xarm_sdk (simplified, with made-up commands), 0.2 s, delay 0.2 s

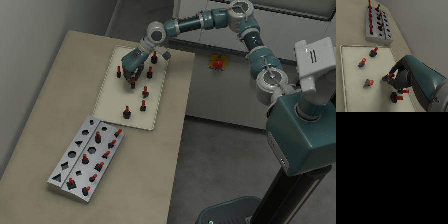R 411 -546 891, 0 0 -100, 96 27 0, 0, tips 15 36 124, 16 59 125, 6 43 68, -10 41 61, -22 41 55. Base. Camera 802 566 2213, -28 -55 -79, -94 34 10
arm.set_servo_cartesian([410.6, -546.4, 891.0, 179.8, 0.3, 105.5])
arm.set_gripper_position(2)
arm.move_thumb(15.0, 36.0, 124.4)
arm.move_index(16.1, 58.9, 125.4)
arm.move_middle(6.5, 43.5, 68.2)
arm.move_ring(-9.8, 40.6, 61.0)
arm.move_little(-21.7, 40.6, 55.1)
base.move(0.0, 0.0, 0.0)

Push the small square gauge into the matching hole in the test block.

arm.set_servo_cartesian([474.2, -477.4, 921.0, 179.9, 0.2, 109.4])
arm.move_thumb(15.1, 41.0, 122.6)
arm.move_index(16.0, 53.2, 123.5)
arm.move_middle(6.5, 43.5, 67.4)
arm.move_ring(-9.8, 41.4, 60.1)
arm.move_little(-21.5, 40.6, 55.0)
base.move(-0.1, -0.1, 0.0)
